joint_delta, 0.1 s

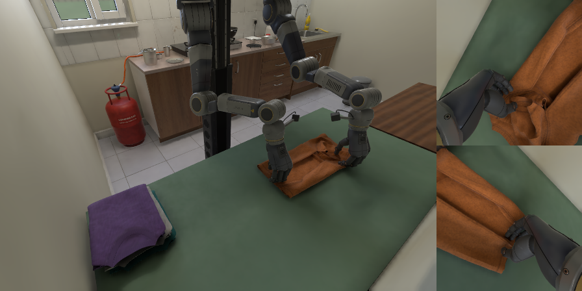R joints 19 24 -34 78 6 -79 20, 511 -166 823, -30 2 -95, 95 -9 -30, 26, tips 15 26 125, 21 67 126, 4 68 125, -13 68 122, -27 70 109. L joints -8 52 -11 33 11 -72 -9, 610 91 832, -38 16 -91, -85 34 41, 27, tips 14 -26 124, 21 -68 125, 4 -68 125, -13 -68 122, -28 -70 109. Torso joints 658. Base. Camera 829 -627 1354, -66 44 -61, 57 82 -2

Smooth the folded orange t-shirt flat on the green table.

R500500500500500500500504t500498500i500502500m500502500r500502500l500502500 L500500500500500500500503t500501500i500498500m500499500r500499500l500499500 B500500500
